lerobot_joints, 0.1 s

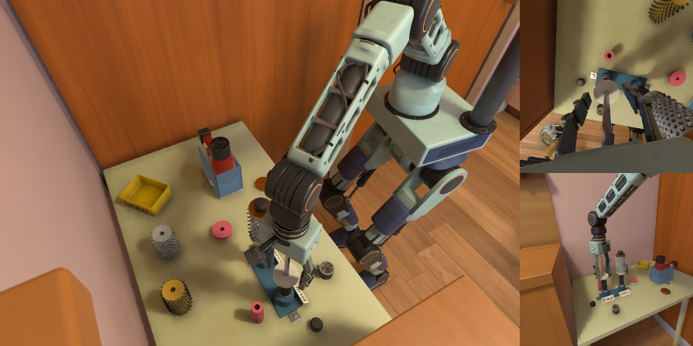R joints -30 47 4 74 -3 59 -2, 542 323 923, 0 0 -100, 59 -81 0, 72. Torso joints 353. Camera 687 610 1606, -20 -62 -76, -94 33 -2
{"j1.pos": -29.8, "j2.pos": 46.5, "j3.pos": 4.1, "j4.pos": 73.9, "j5.pos": -3.5, "j6.pos": 59.4, "j7.pos": -1.7, "grip.pos": 52, "t1.pos": 352.8}

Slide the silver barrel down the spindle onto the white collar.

{"j1.pos": -29.3, "j2.pos": 42.8, "j3.pos": 4.4, "j4.pos": 73.2, "j5.pos": -3.1, "j6.pos": 62.8, "j7.pos": -2.1, "grip.pos": 52, "t1.pos": 353.0}
